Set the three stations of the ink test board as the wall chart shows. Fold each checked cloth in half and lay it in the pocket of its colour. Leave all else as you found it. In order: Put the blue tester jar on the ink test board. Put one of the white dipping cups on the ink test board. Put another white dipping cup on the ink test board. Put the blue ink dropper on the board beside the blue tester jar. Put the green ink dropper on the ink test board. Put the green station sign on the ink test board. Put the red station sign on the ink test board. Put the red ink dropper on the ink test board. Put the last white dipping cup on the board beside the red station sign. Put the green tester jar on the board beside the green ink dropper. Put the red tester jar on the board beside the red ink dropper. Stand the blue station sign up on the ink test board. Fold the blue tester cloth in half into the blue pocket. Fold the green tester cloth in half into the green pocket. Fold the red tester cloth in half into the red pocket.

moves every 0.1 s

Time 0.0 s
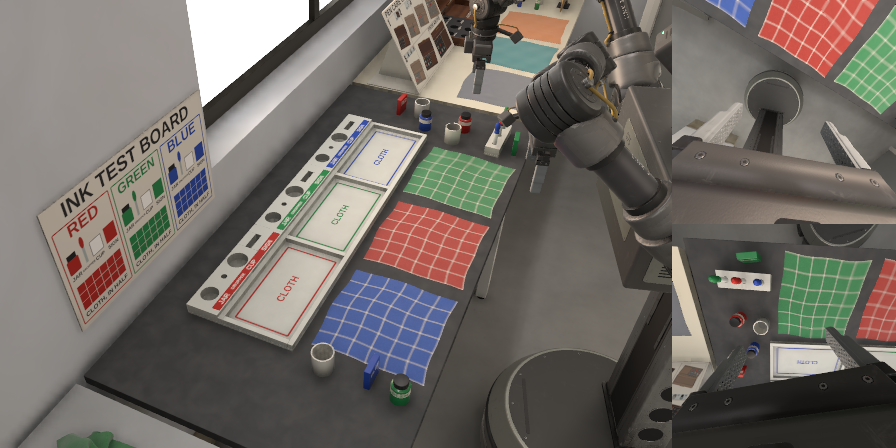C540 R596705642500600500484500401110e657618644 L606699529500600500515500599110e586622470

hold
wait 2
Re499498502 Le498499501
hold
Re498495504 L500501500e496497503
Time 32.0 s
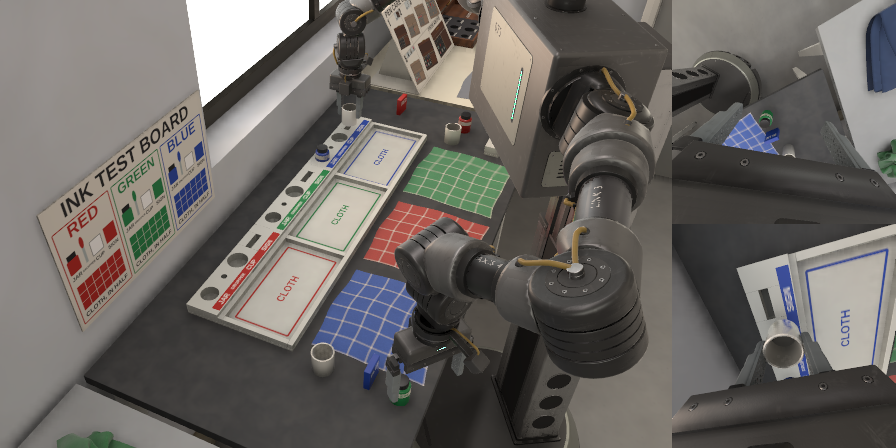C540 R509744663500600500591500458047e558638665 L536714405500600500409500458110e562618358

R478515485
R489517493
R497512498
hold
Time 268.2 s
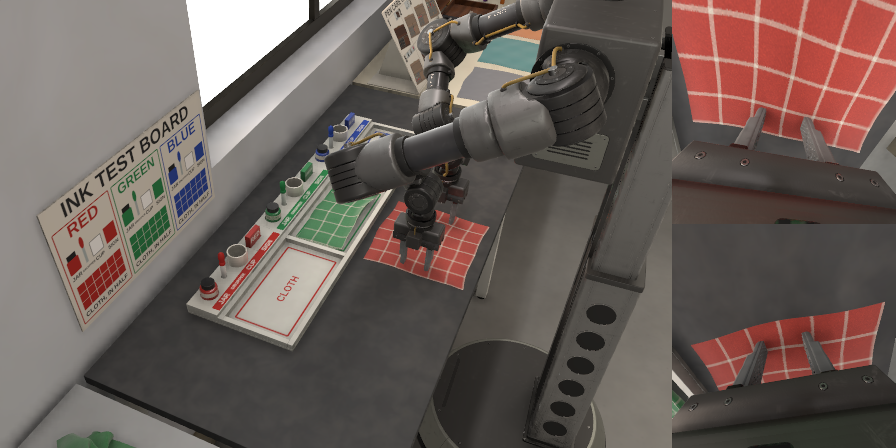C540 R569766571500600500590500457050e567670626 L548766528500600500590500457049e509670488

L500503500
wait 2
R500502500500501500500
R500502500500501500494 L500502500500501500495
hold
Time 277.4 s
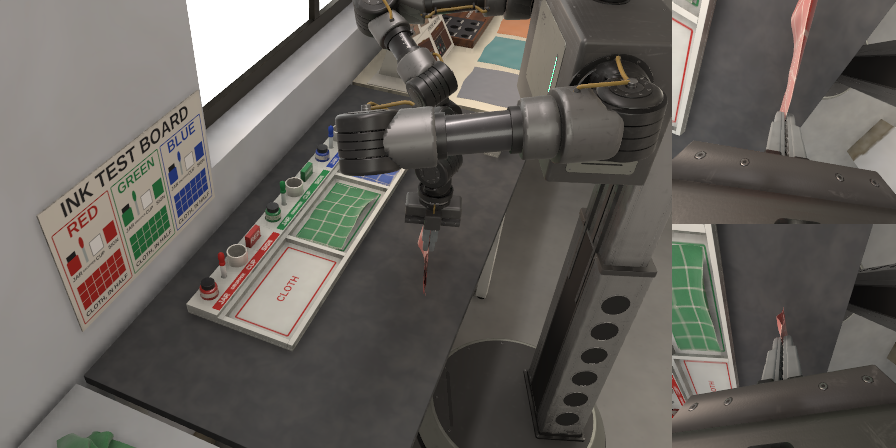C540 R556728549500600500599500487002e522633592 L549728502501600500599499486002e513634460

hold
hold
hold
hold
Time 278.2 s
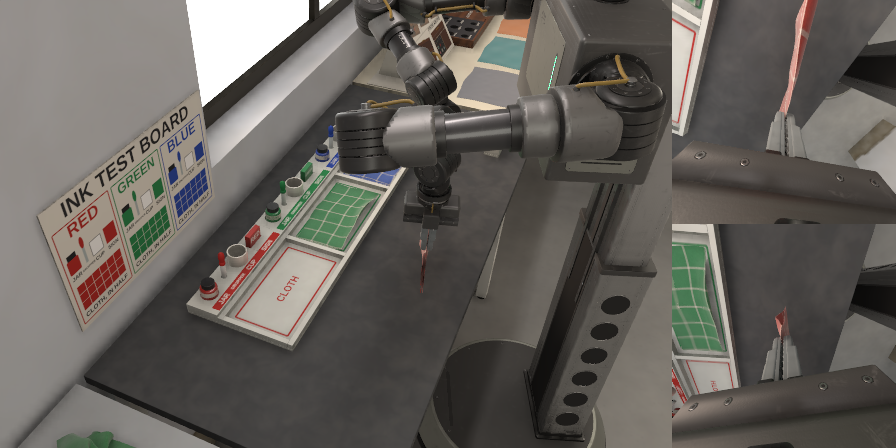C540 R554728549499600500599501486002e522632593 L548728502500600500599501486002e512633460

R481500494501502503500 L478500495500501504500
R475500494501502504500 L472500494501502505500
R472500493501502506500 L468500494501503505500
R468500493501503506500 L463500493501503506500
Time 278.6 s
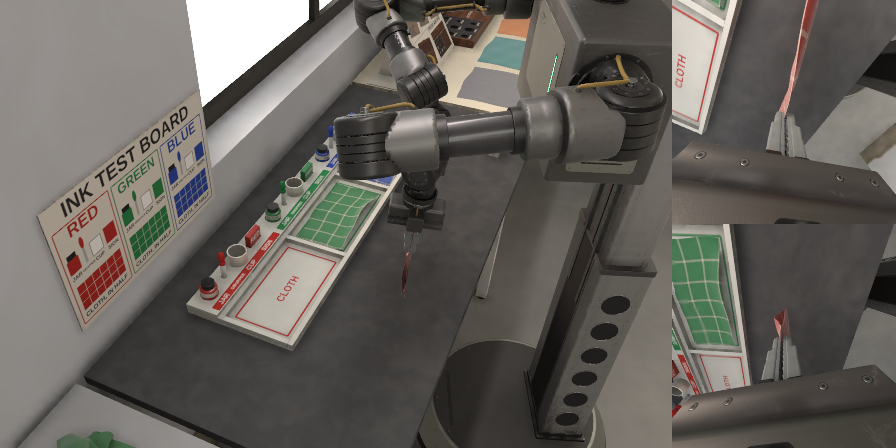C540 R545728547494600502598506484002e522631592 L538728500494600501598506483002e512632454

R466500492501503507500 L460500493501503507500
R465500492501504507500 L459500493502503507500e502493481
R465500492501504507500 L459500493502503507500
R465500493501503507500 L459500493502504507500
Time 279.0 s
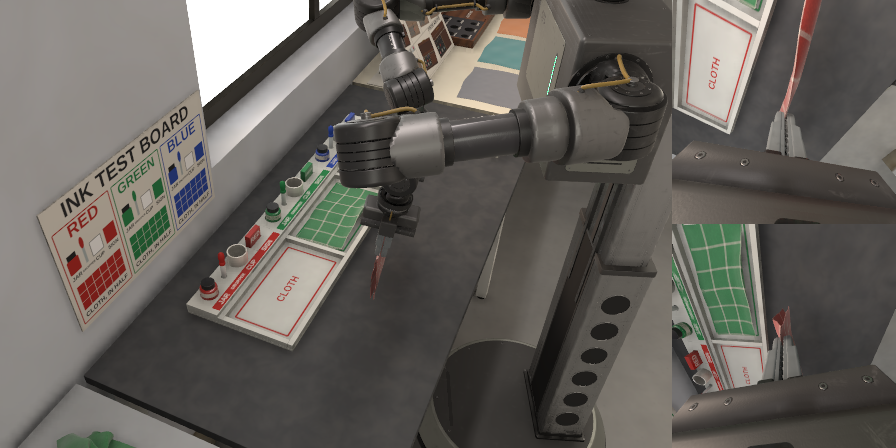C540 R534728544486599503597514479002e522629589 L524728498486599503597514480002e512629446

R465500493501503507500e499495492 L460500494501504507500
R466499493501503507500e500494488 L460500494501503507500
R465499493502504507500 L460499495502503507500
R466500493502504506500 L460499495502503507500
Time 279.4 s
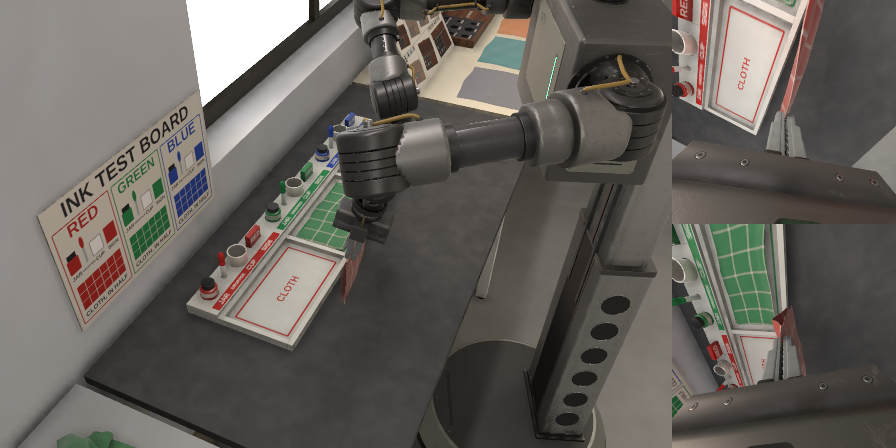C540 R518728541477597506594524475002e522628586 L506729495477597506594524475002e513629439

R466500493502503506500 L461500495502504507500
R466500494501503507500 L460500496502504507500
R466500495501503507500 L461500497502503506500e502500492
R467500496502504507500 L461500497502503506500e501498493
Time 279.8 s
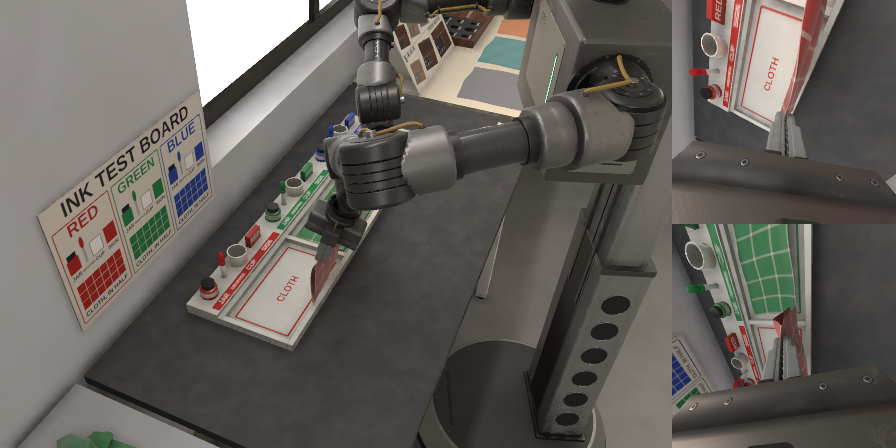C540 R504729539469595510590532471002e522628582 L490729494469595510590532471002e514629435

R466500496502504507500 L461500497502503507500
R467500495502503507500 L461500497502504507500
R467500496502503507500 L462499497503504507500
R467500496502503507500e502501483 L462500498503503506500
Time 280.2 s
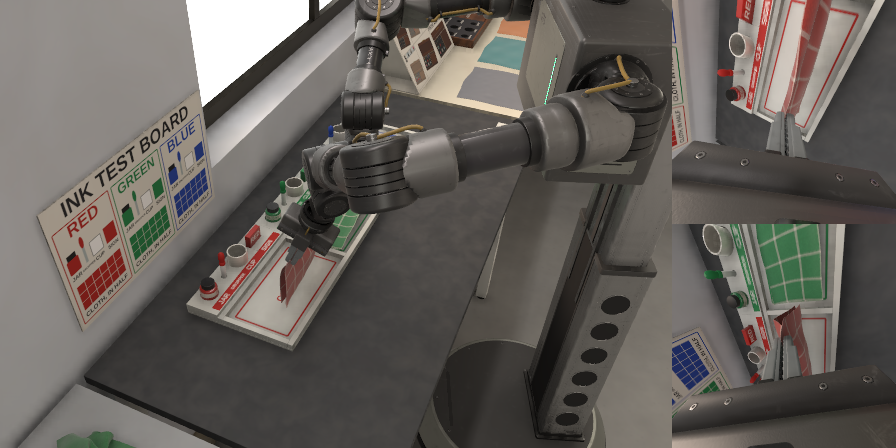C540 R491729537462591514586541468002e522630576 L475729493462591514585541468002e515630433

R467499497502504507500e503504481 L462500499503503506500
R467499497502503506500e503507486 L463500500502503507500
R468499499503503506500e504515487 L463499501502504507500
R468500500503503507500 L463500502503503507500
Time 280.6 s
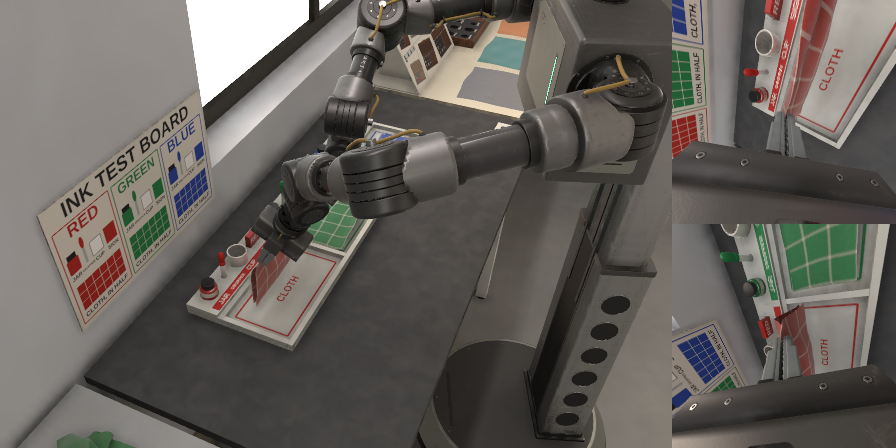C540 R480729536456588518581547466002e523632570 L462729492456588518581548466002e515632434

R469500500503503507500 L464500503503503506500
R471500501502502506500e504514490 L469500503503502506500
R475500501502501505500e504513494 L473499503502501505500
R480500503501500504500e502510496 L480499502502500504500
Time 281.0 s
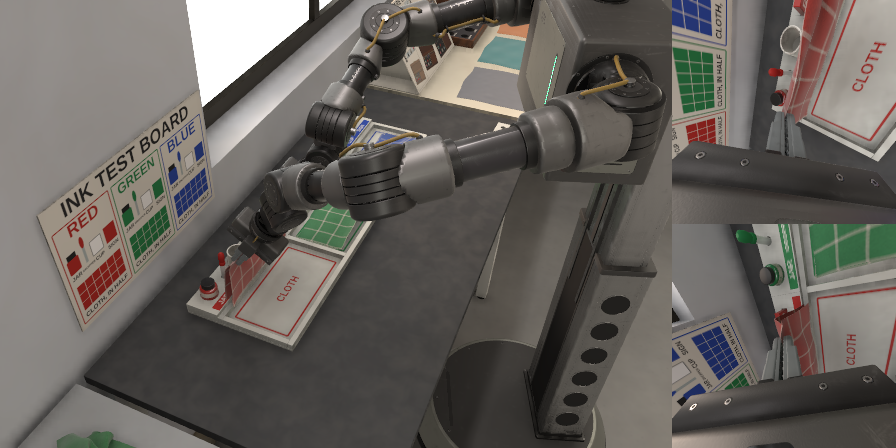C540 R467729537450583524576556465002e525638566 L447729493449583523575556465002e515636437

R485499502501500504500e502507497 L485499503501500503500
R491500502e501506500 L491500502501500503500
R495500501e501506501 L495499502
R497500501 L498500500
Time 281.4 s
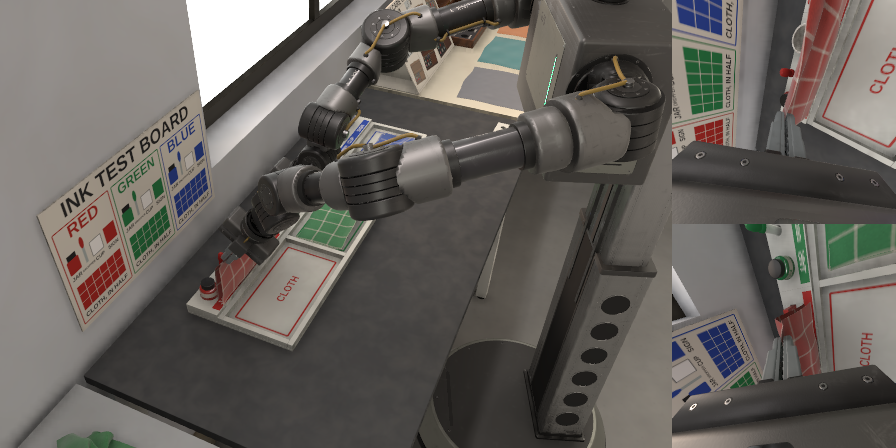C540 R462729537447581525574558466002e526640565 L442729494447581524573559466002e515638439

hold
hold
L500500501
hold
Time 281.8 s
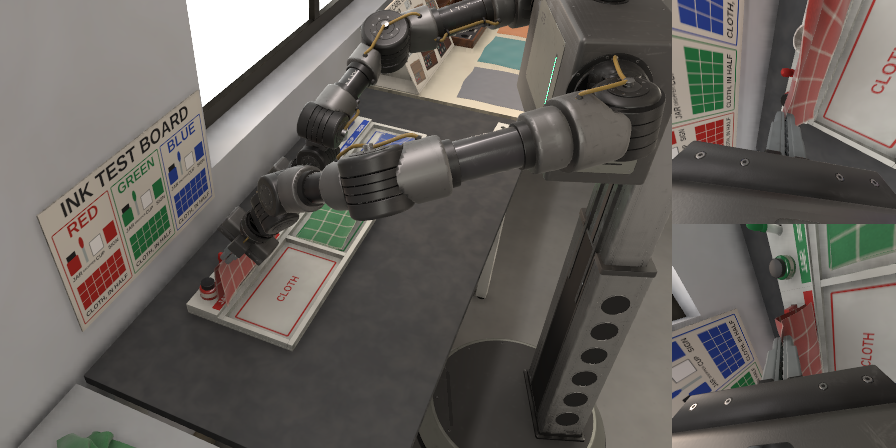C540 R462729537447581524574558466002e526640565 L442729494447581525573559466002e515637439

hold
hold
hold
R501503500 L501502499
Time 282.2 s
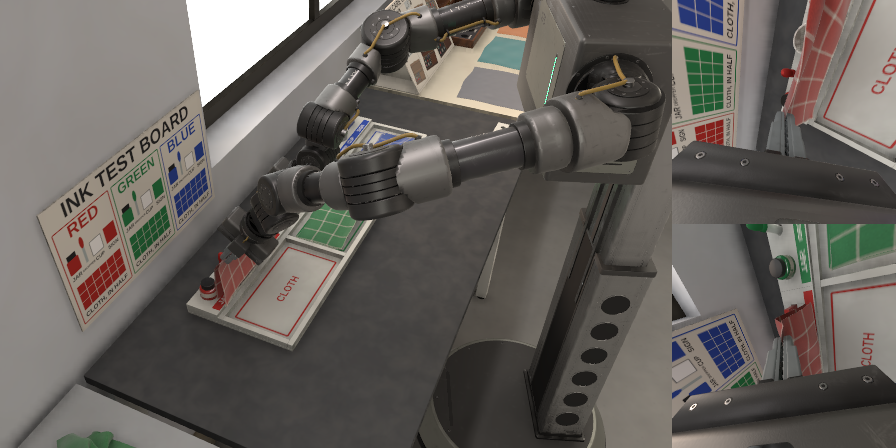C540 R462729537447581525574558466002e526640565 L442729495447581525573559466002e515638439

R502506500 L502505499
R504509499 L504509498
R506511497 L505511498
R508513496 L508513496
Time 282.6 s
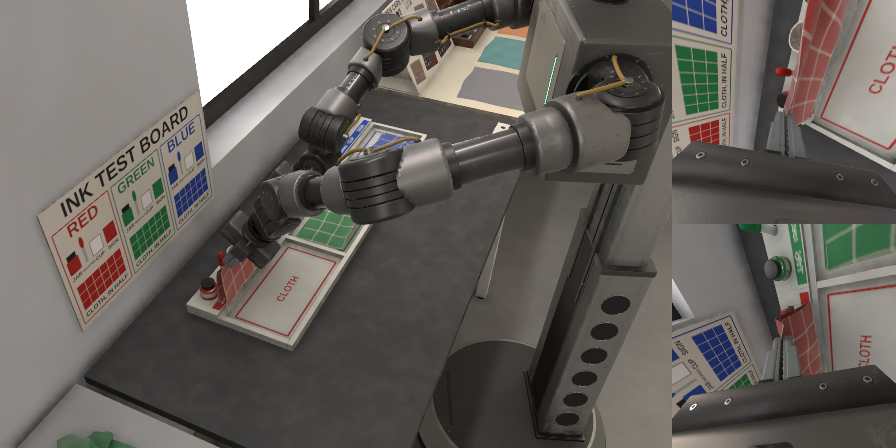C540 R463732537447581524574558466002e526643565 L443732494447581524573559466002e515640439

R511513495 L510512496
R512512495 L512511495e503503492
R513511495 L513511495e503503492
R513511495 L514511494e502504493
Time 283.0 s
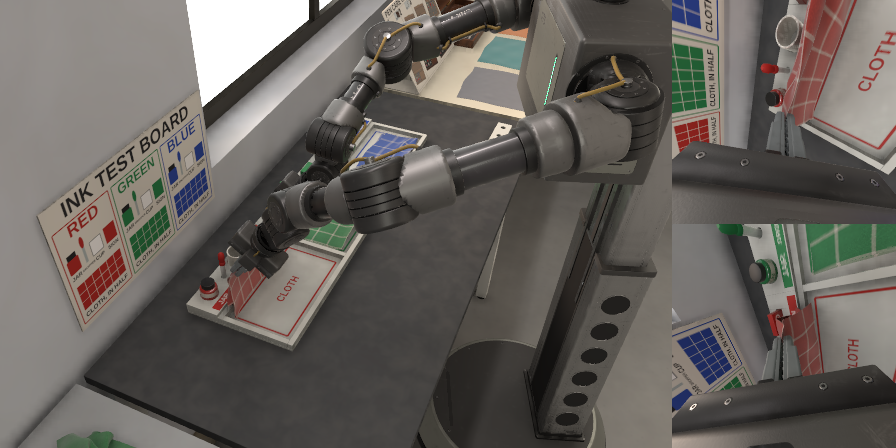C540 R467737535447581524574559466002e528646563 L447737492446581525573559466002e516642436

R513511495e504513500 L514512494
R513512494e504513500 L513512494
R512512495e504512499 L512512495
R512512494 L512512495
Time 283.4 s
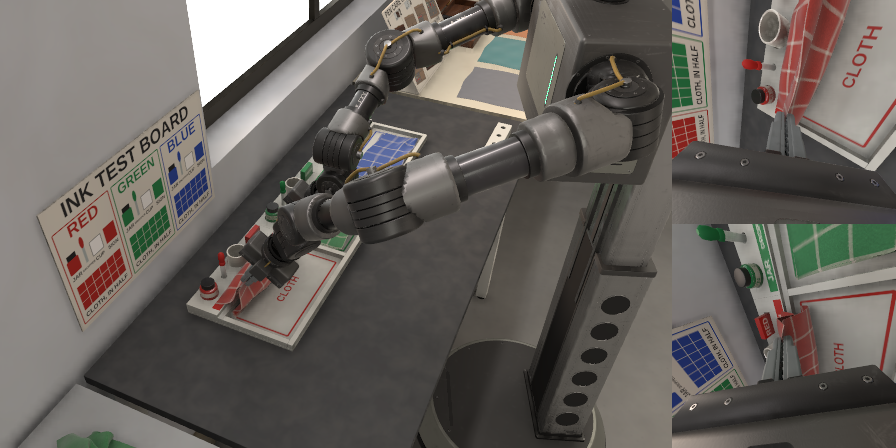C540 R472742533447581525574558466002e529651563 L453741490447581525573559466002e517644433

R512512494 L512512495
R512512494 L512513494
R512512495 L512512495
R512512495 L512512495
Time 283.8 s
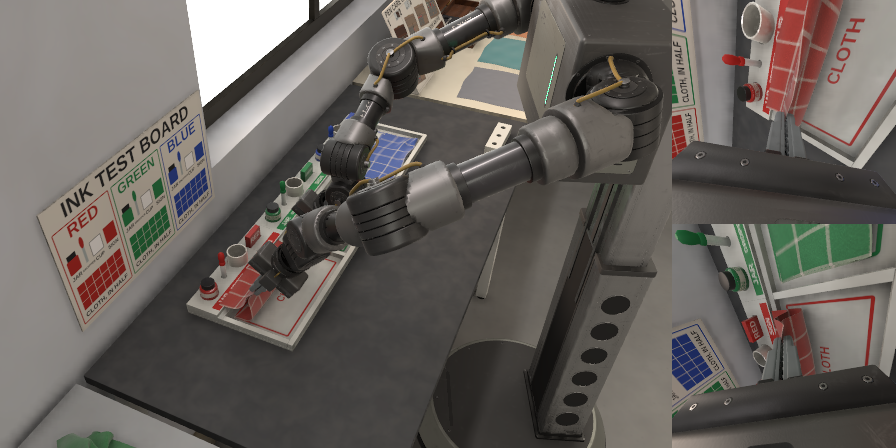C540 R477746531447581525574559466002e531654561 L457746487447581525573559466002e519647430

R513513495 L512513495
R512513495e507515499 L512513494
R511512495e507515499 L511512495
R512513496 L512512495e508514490
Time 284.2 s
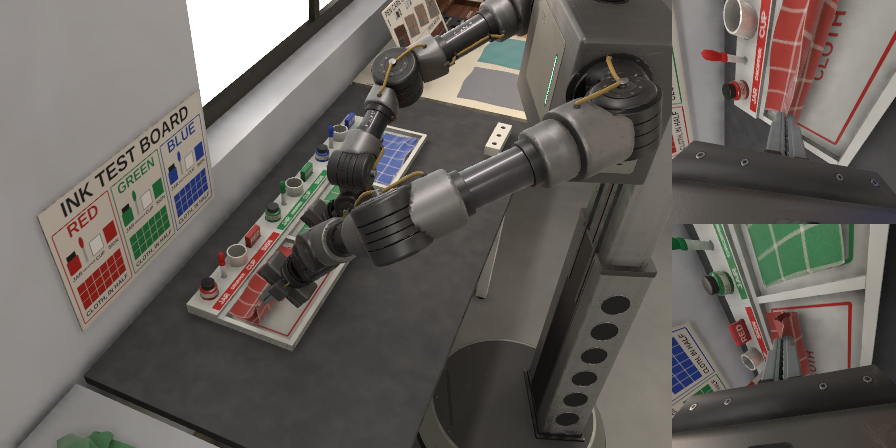C540 R481751528447581525574558466002e533659561 L462751485447581525573559466002e521650428

R512512495500500501500 L512512495
R512512495 L512512494
R512512494 L512512495
R512513495e508513499 L513513495
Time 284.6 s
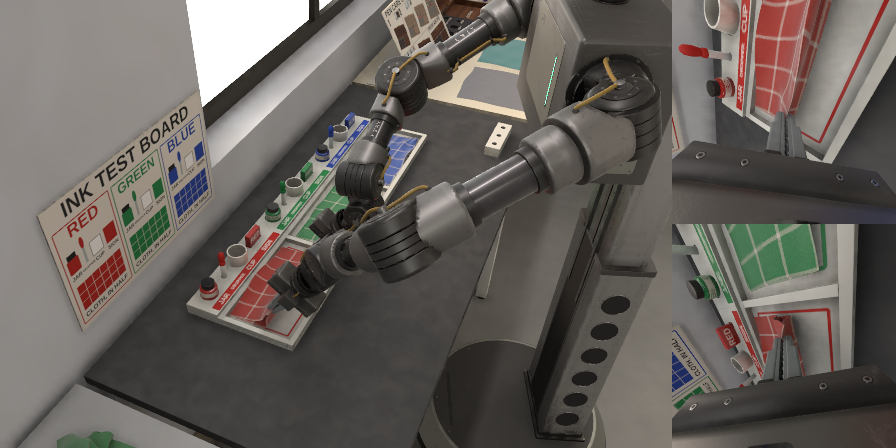C540 R486756526446581525573559466002e536664559 L466756483447581525573559466002e523655425

R512512495e508514499 L512512495
R512511496e508512498 L511511495
R510509495e506508496 L510509496
R508507496e505507498 L508507496
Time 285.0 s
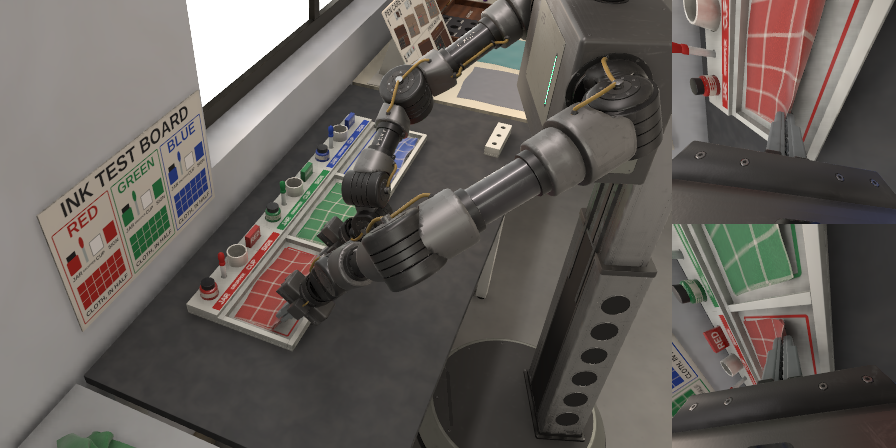C540 R490761524446581525573559466002e539668558 L471761481447581525573559466002e525657424

R506506497e504507500 L506505497
R504504499e503506502 L503503499
Re502505503 L502503500
R501501500
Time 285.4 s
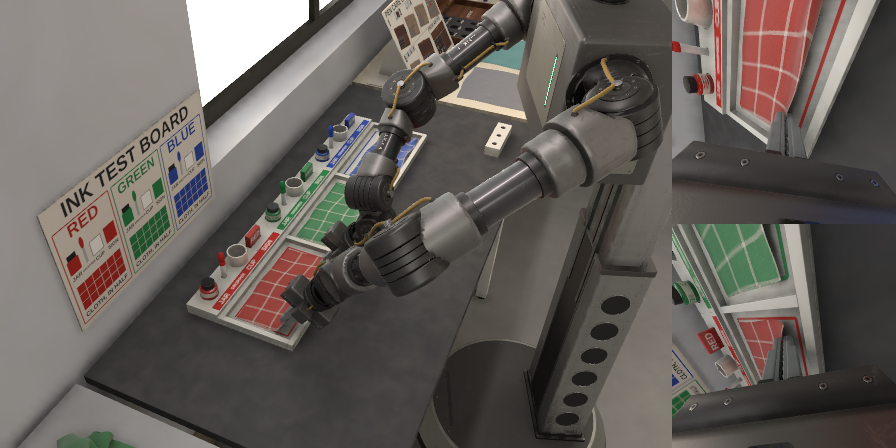C540 R492762524446581525573559466002e540670558 L472762481447581525573559466002e526659423

hold
L501500500
hold
hold
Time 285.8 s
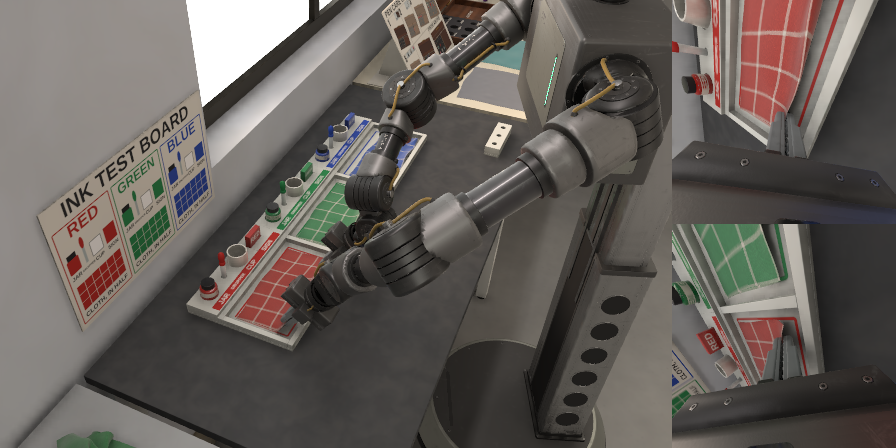C540 R492763523446581525573559466002e540671559 L473762481447581525573559466002e526659423

hold
R499499501500500500510 L499499500500500500510
R498498501500499500513 L498498500500500500513
hold
hold
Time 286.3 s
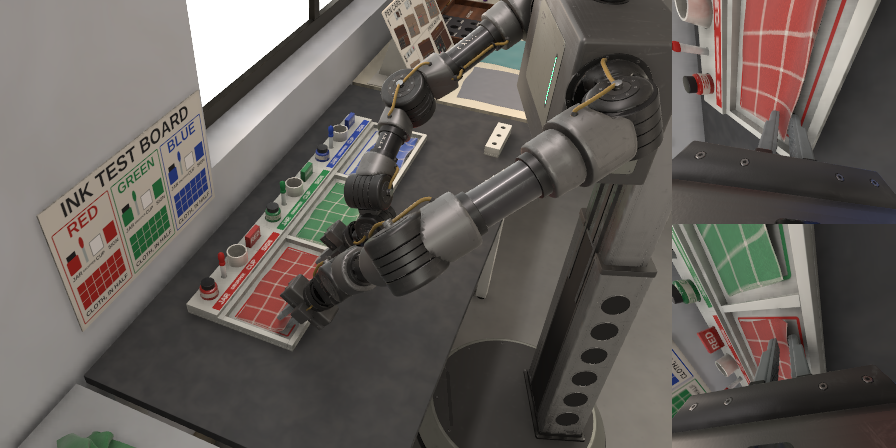C540 R492762524446581524574559467015e540670559 L472762481447581525573559466015e526659423

R500499500 L500499501
R501499500500501500504 L501499500500500500504
R502497499 L502497500
R504495498500500500505 L504495498500500500505
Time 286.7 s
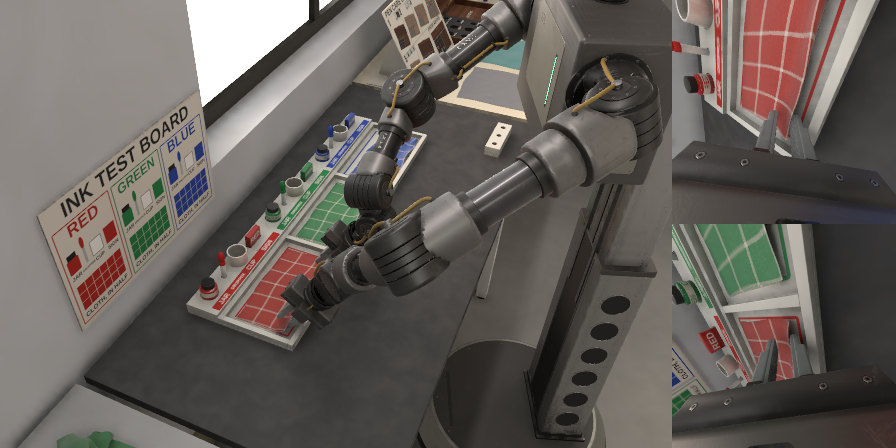C540 R492761523446581525573559466024e540670559 L472761480447581525573559466024e526658422

R506492497 L506491498
R507489497500500499506 L507489497500500500506
R508485497499500497500 L508484497499500497500
R509480497498500495510 L509481496498500494510
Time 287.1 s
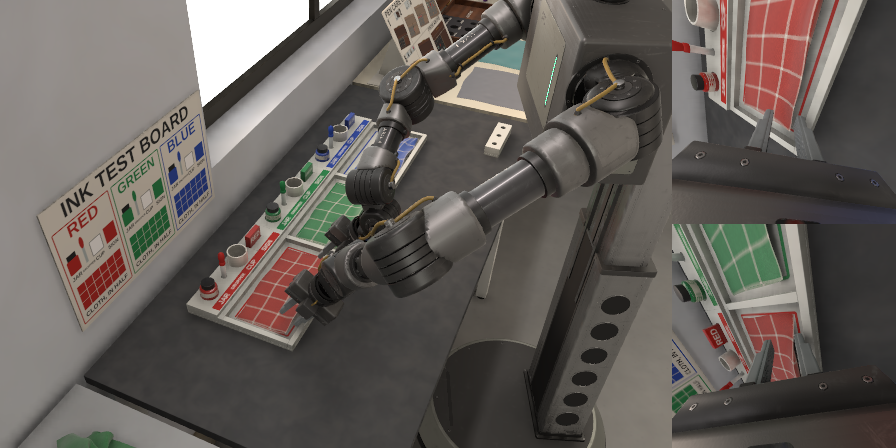C540 R495757522448582523575557466037e539669560 L475756479448582524575557466036e526655419

R509477497497500492500 L509476497496500491500
R509476496496500490500 L509476496495500490500
R506483498497500492500 L505482497
hold
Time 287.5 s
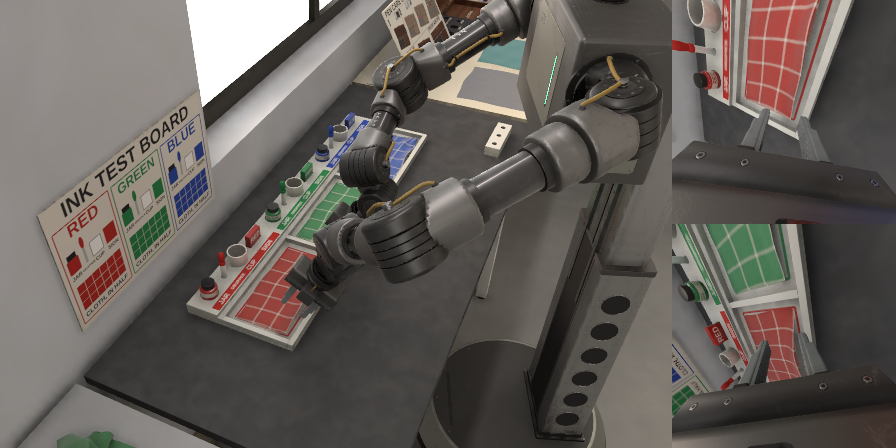C540 R498749521457588520580547464040e535665564 L478749478457588520580548463040e524647417

R501499500
L500500500500500499500
hold
R500500500
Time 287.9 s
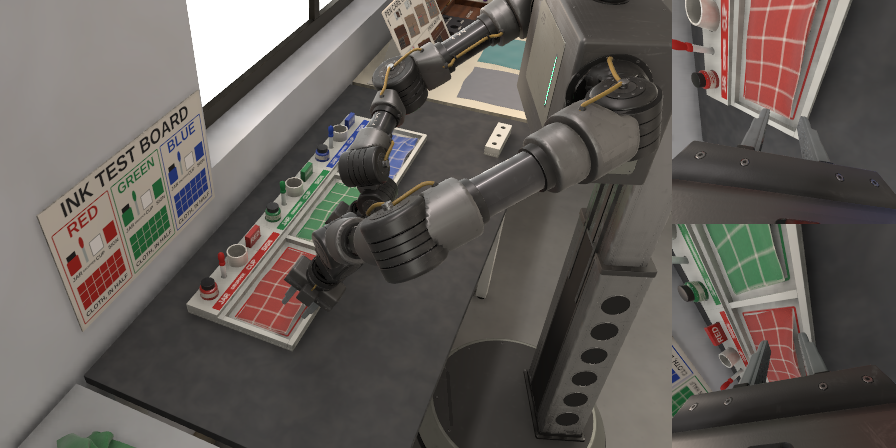C540 R498749521457588520580547464040e535665564 L478749478458588520580547463040e524646417

R502498502 L502497500
R506494504499500499500 L505494497499500499500
R511488508498500497500e493493511 L510490492499500497500e500486494
R516482511498500496500e487479513 L514486489498500496500e500483491
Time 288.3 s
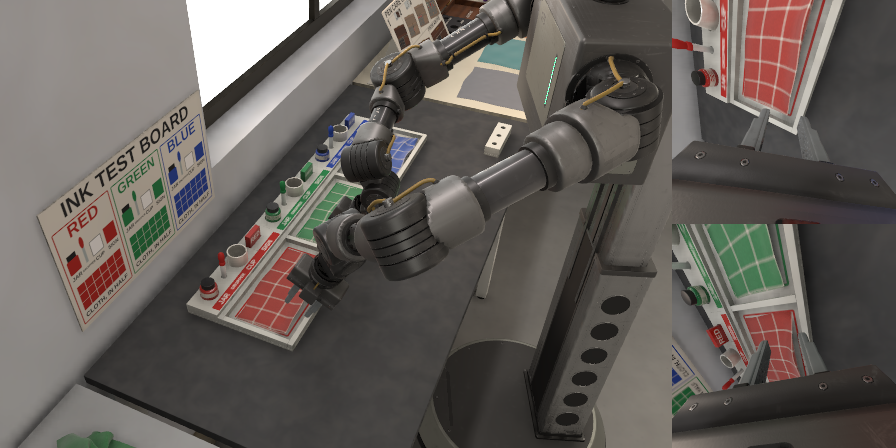C540 R501746523459590518582544463040e534664566 L481746476460590519581545463040e523644416

R521479516498500495511e481465513 L518482486497500495511
R525478520498500494500e480460516 L521480484497500494500
R528478524498501493515e483463519 L524479482497500494521
R529478525498501493500e486466521 L525480481497500494500
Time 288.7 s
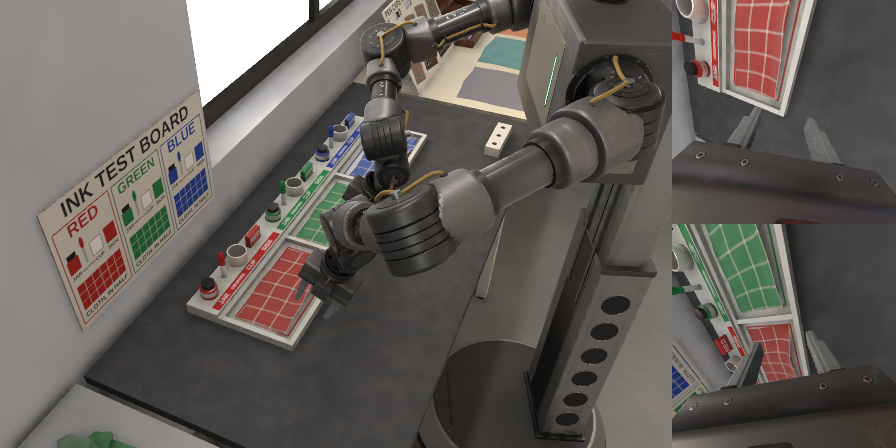C540 R511737530466593515584537461060e527650573 L489738469466593515584537461061e525636411

R530480525498501493510e488466521 L526481481497500493511
R530481525497500493500e490465519 L526482481497500493500
R531483526497500493510e491464520 L527483480497500493509
R531485527498500493500e493464517 L527485480497500493500
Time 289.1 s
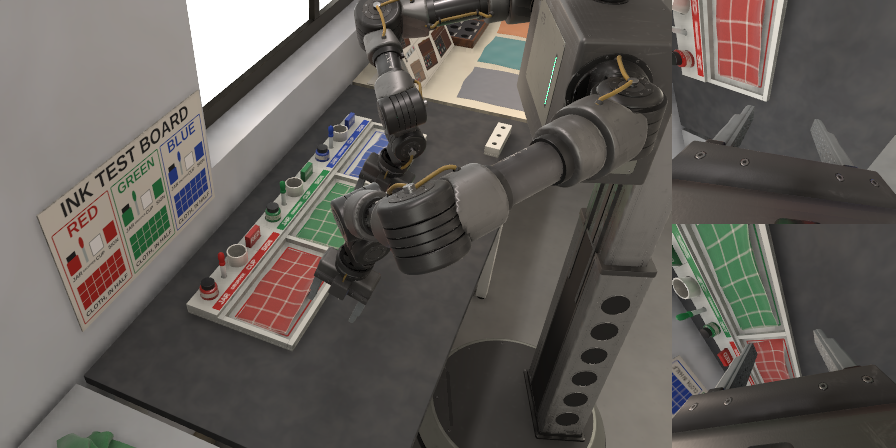C540 R523730540473596511587529460080e523637581 L499731462474596512587528460079e528629404

R532487528498500493509e495466517 L528486479497500493510
R532489528498500492500e496467518 L528487479497500494500
R533490529497500492510e499478524 L529488479497500493509
R532491528497501493500e499488529 L529489480497500493500
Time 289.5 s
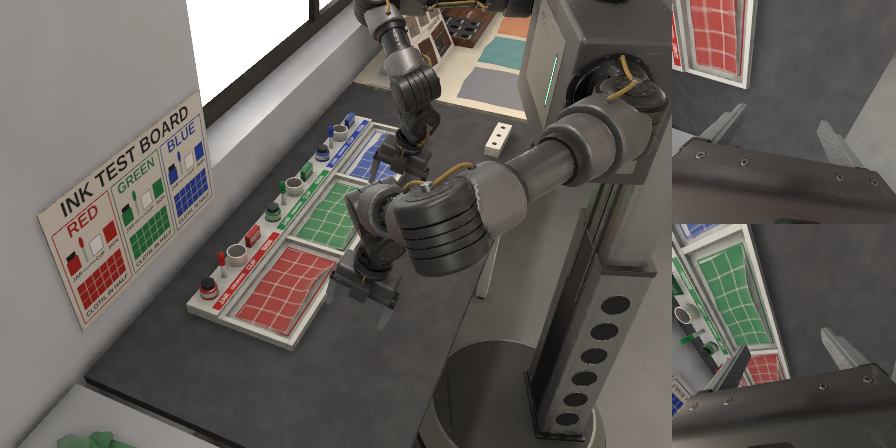C540 R535726550482598508589519459099e522625588 L510726453483598508589519459099e532624398

R532492528497501493509 L529490479497500493510
R532492528497500493500 L530490479497500493500e515496483
R533492528497500493500 L529491479497500494500e517501482
R532491528498500493500 L529491479497500494500
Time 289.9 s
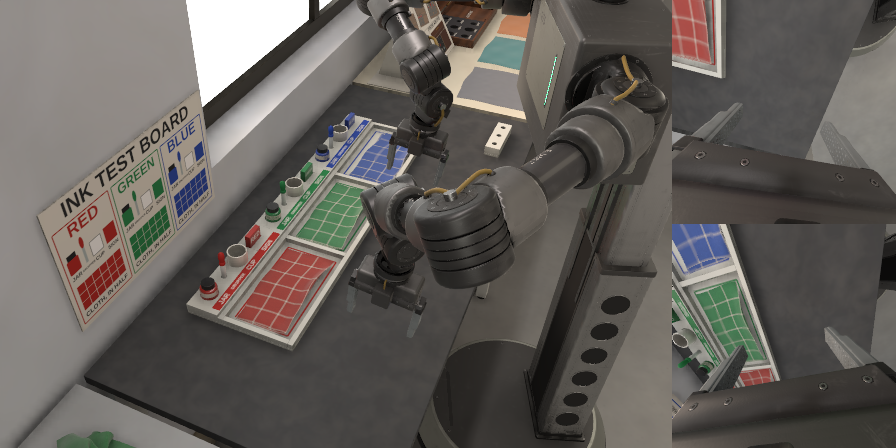C540 R548722561491600503590509458108e523624600 L522722445491600504590510458109e537622391

R530491527498500494500 L528491479497500494500
R528493525498500494500 L526492480497500494500
R524494521498500495500 L522493484498500495500
R519496515498500496500e502482508 L517495489498500496500
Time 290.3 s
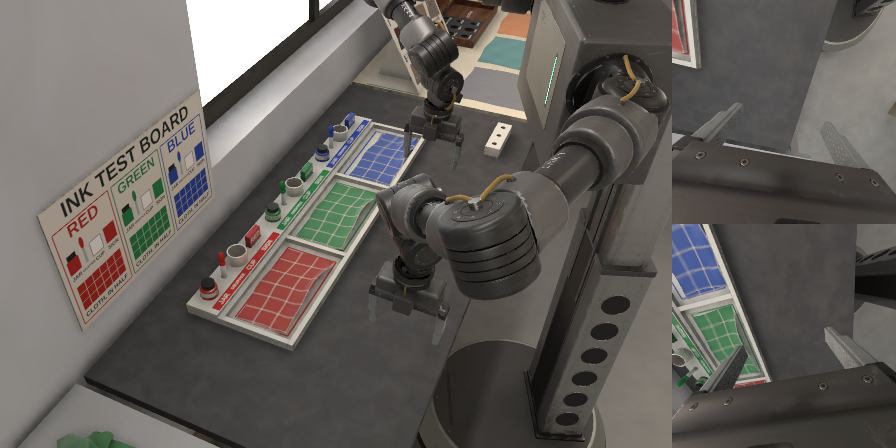C540 R558719570498600500591502458108e525624612 L531719438498600501591502458109e543620386

R512497510499500497500e499469494 L511497492
Re498476490 L505499496
R501499501 L501500498500500499500
hold
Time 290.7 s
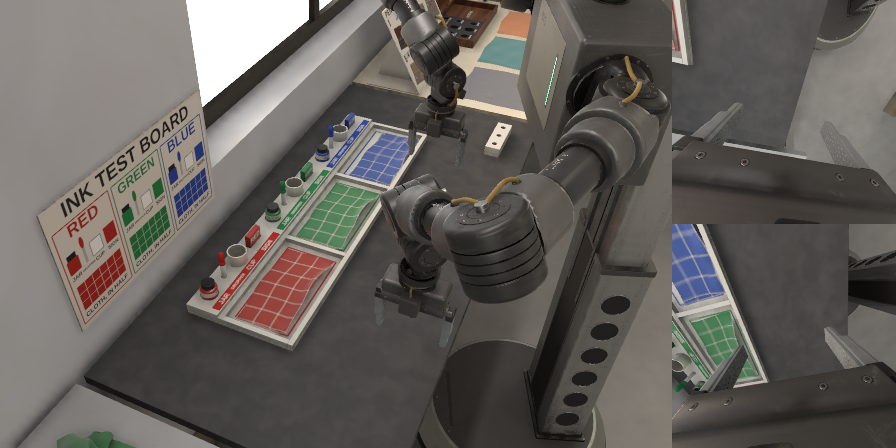C540 R560719572500600500591500458108e525616610 L533719436500600500591500458109e545620384

hold
hold
hold
hold
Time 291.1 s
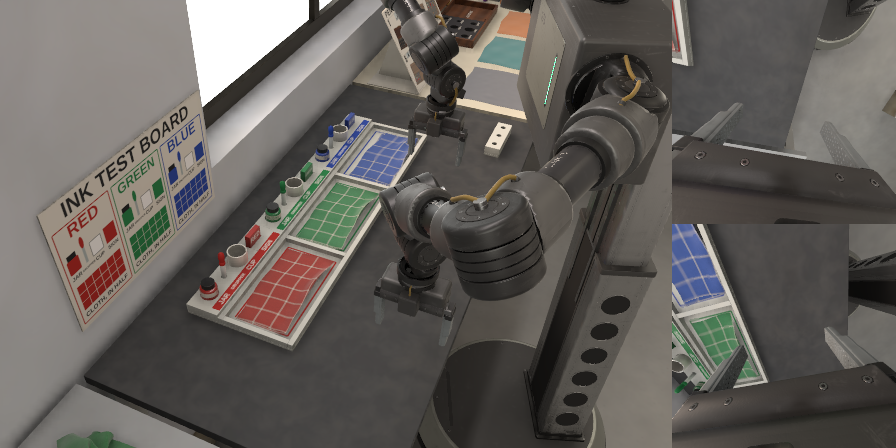C540 R560719572500600500591500458108e525616610 L533719436500600500591500458109e544620384

hold
hold
hold
hold
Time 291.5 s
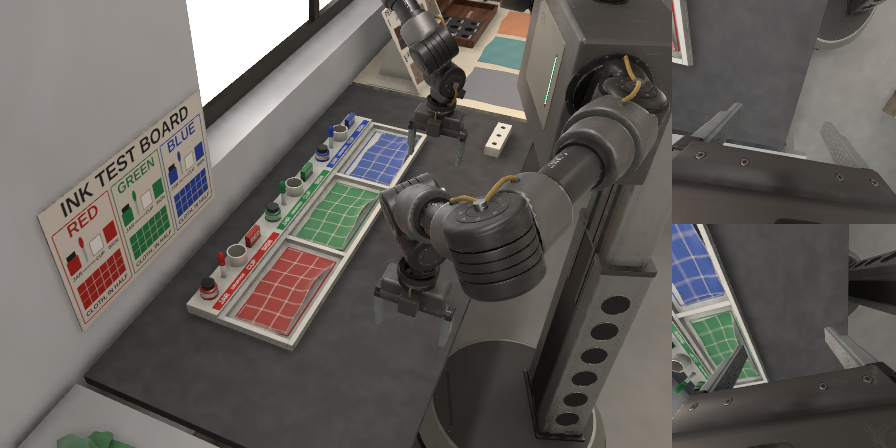C540 R560719572500600500591500458108e525616610 L533719436500600500591500458109e544620384

hold
hold
hold
hold
hold
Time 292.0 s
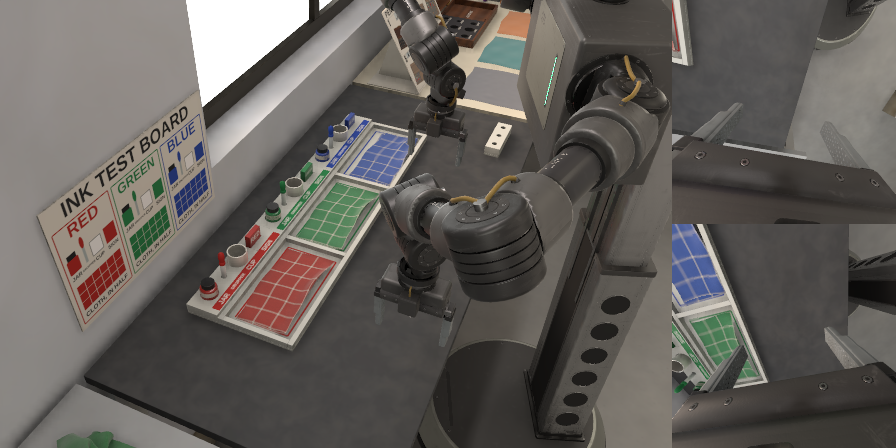C540 R560719572500600500591500458108e525616610 L533719436500600500591500458109e544620384

hold
